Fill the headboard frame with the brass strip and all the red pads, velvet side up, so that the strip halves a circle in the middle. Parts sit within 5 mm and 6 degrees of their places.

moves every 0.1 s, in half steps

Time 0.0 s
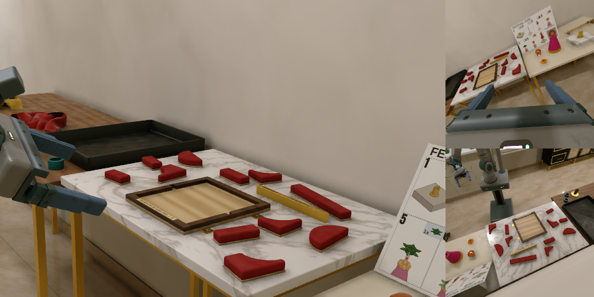C514 R457545422567544559550532420110e371456426

hold
B501500503
B505500509
B510500519
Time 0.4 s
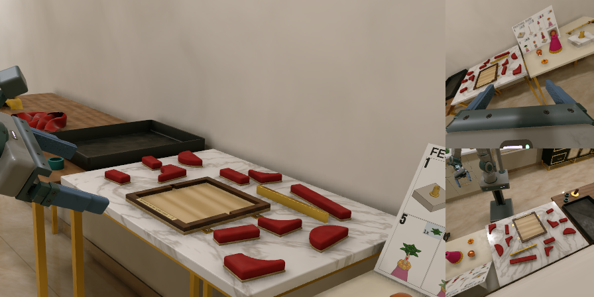C514 R458544424567544560551532420110e371456426

B515500530
R502500502 B520501540
B525501549
B529501556
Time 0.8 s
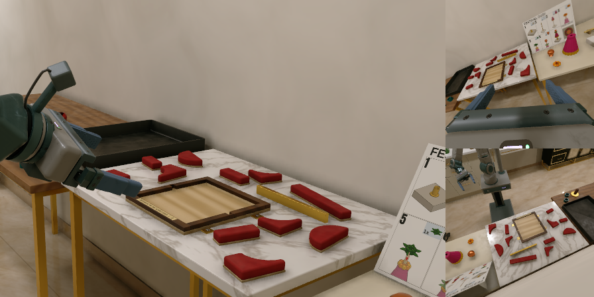C514 R465544440559544568561532427110e378456431

B532502562
B535502569
R500500502 B538503574
B541503578
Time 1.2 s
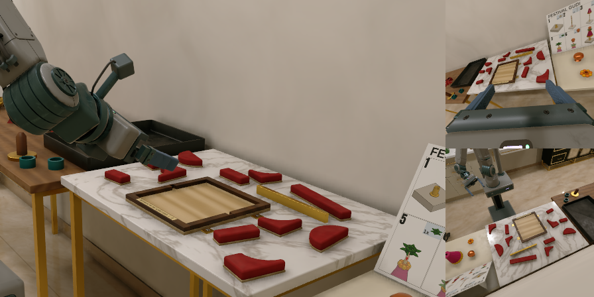C514 R473544469544544578574532441110e388456442

B542503582
B543504583
B544504585
B544504584
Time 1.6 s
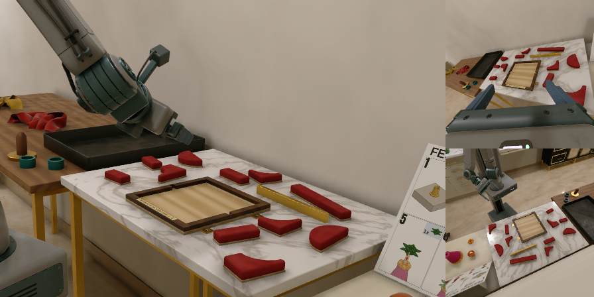C514 R473544506523544587586532461110e398456459

B543504581
B541504579
B540503575
B537503569
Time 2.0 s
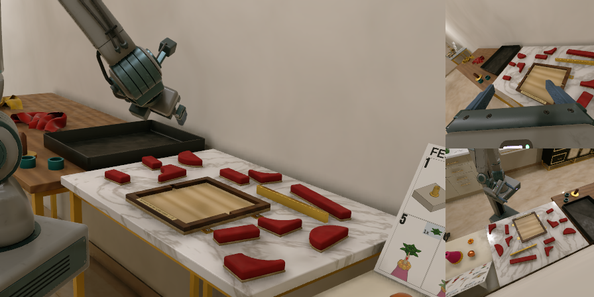C514 R466544539503544590593532482110e403456477

B534503564
B531502559
B527502550
B523502542
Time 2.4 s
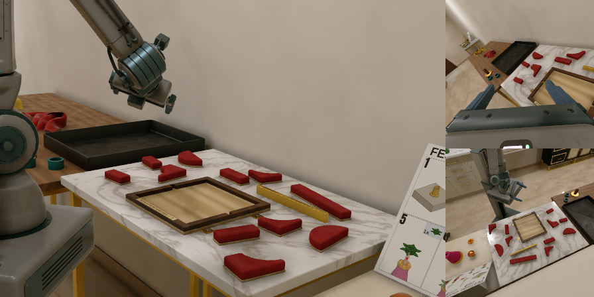C514 R456545562488544589595532497110e405456491

R500500498 B518501535
B513501525
B508501516
R503500496
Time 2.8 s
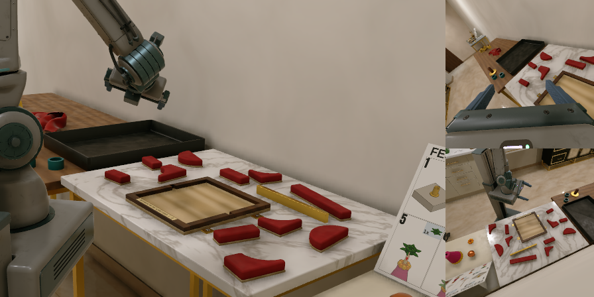C514 R451545571482544588595532503110e404456497

hold
hold
hold
hold
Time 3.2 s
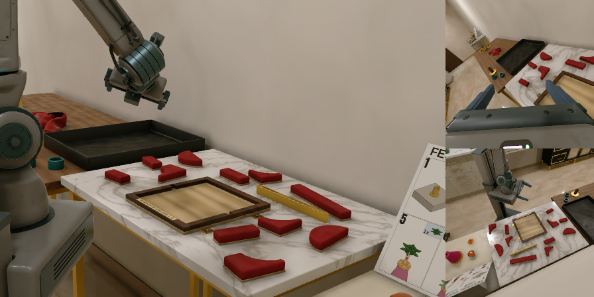C514 R451545570482544588595532503110e405456497

B500500500
R504502501499498496500
R512506502498492489500
R520512503497486483500
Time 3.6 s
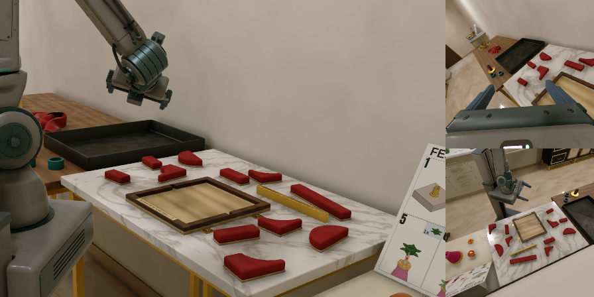C514 R453545570481546587596527507110e406456498

R528516503494480477500
R536522502493474468500
R544528504492468462500
R554536503491462456500
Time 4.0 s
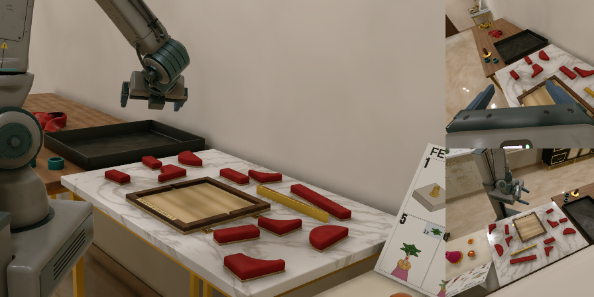C514 R461551571476555580597504526110e414457504

R560542502488454451500e556514552
R567550499486446449500e560520563
R574558496485438445500e561526569
R581564492485432445500e563532572
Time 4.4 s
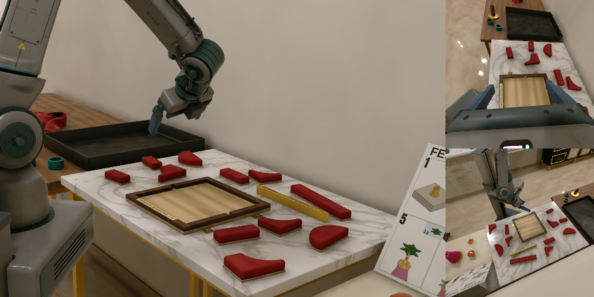C514 R476561571471572563574475563110e426461517

R583566490483424444500e560538577
R588570487481416446500e557546583
R594570486476410449500e552554586
R596568484474404453500e548562589
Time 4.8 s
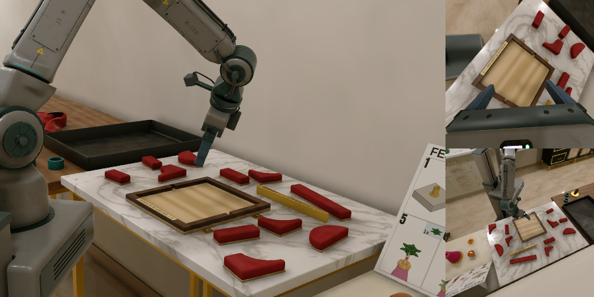C514 R495576568473591532511470595110e439470534

R598562484473398459500e541568590
R600556487470394464500e534574587
R599550491467392470500e526580586
R596542498461392477500e518582582
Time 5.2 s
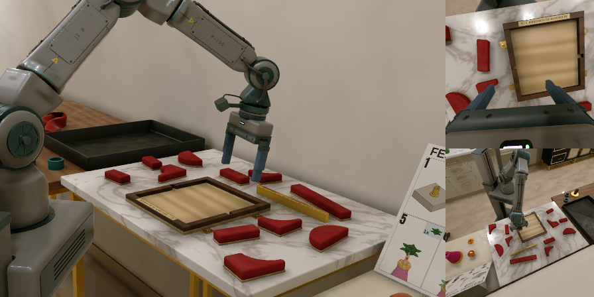C514 R515587565486599493436497577110e447486552

R592532506458396483500e513584577
R589524515457400489500e506584572
R581516522456404494500e501584565
R572510531454410496500e496580558
